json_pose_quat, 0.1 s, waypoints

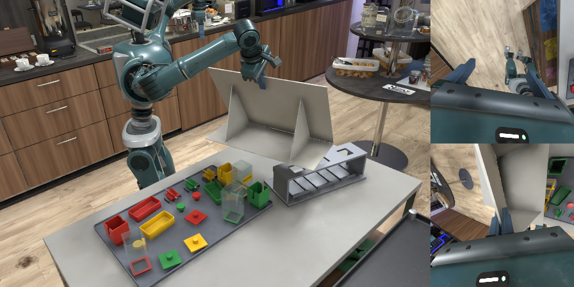R 462 -465 428, 32 38 -87, -55 -67 -50, 3. L 300 291 430, 0 0 -100, 0 -100 0, 110. Base. Camera 240 -1506 831, 4 86 -50, 99 -9 -6
{"right": {"position": [0.462, -0.465, 0.428], "rotation": [0.243, -0.909, 0.328, -0.088], "gripper": 0.003}, "left": {"position": [0.300, 0.291, 0.430], "rotation": [0.000, 1.000, 0.001, 0.000], "gripper": 0.110}, "base": [0.000, 0.000, 0.000]}

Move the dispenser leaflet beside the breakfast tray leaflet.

{"right": {"position": [0.451, -0.495, 0.436], "rotation": [0.242, -0.881, 0.393, -0.105], "gripper": 0.000}, "left": {"position": [0.301, 0.291, 0.429]}}
